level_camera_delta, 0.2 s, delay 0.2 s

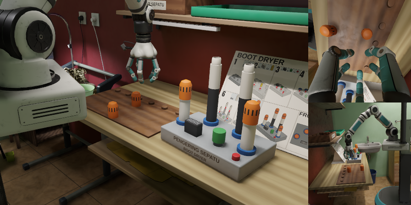R -39 340 1127, 1 100 1, 100 -1 9, 55, tips 0 -36 147, 34 -11 146, 21 29 146, -21 29 147, -34 -11 146. Base. Camera 1254, 0 37 93, 100 -1 0

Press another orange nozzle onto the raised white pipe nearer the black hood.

R467552553500503500501t500500500i500500500m500501500r500500500l500500500 B500500500
